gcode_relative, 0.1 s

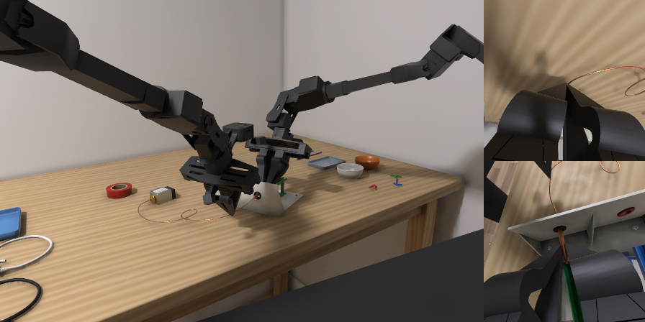R 493 -107 849, -30 45 -84, 84 55 -1, 5. L 424 1 844, 24 -36 -90, 84 55 1, 0. Camera -150 219 1126, 88 -37 -29, -40 -92 -3

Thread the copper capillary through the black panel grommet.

T1 G91 G1 X0.4 Y-0.2 Z0.5 A0.0 B0.0 C0.0 S0.0
